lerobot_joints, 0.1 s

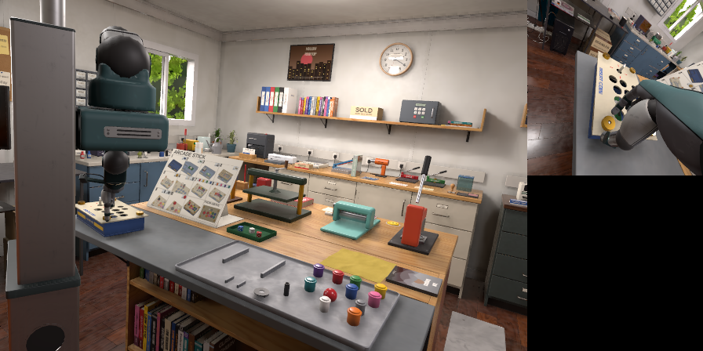R joints -80 69 127 -55 7, 109 388 79, -6 5 -100, 27 96 3, 23, tips 12 20 124, 15 72 126, 7 44 67. Torso joints 860. Base. Camera -138 -836 452, 58 80 -16, 82 -57 9
{"j1.pos": -80.0, "j2.pos": 68.6, "j3.pos": 127.3, "j4.pos": -54.8, "j5.pos": 6.9, "grip.pos": 24, "thumb_x.pos": 12.2, "thumb_y.pos": 20.3, "thumb_z.pos": 123.8, "index_x.pos": 15.4, "index_y.pos": 72.4, "index_z.pos": 125.6, "middle_x.pos": 6.6, "middle_y.pos": 43.5, "middle_z.pos": 66.8, "t1.pos": 860.5, "forward.pos": 0.0, "left.pos": 0.0, "turn_left.pos": 0.0}

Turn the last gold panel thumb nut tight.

{"j1.pos": -81.2, "j2.pos": 68.1, "j3.pos": 127.2, "j4.pos": -54.4, "j5.pos": -5.2, "grip.pos": 23, "thumb_x.pos": 14.5, "thumb_y.pos": 20.3, "thumb_z.pos": 124.3, "index_x.pos": 15.5, "index_y.pos": 72.2, "index_z.pos": 125.5, "middle_x.pos": 6.6, "middle_y.pos": 43.6, "middle_z.pos": 72.6, "t1.pos": 860.4, "forward.pos": 0.1, "left.pos": 0.0, "turn_left.pos": 0.0}
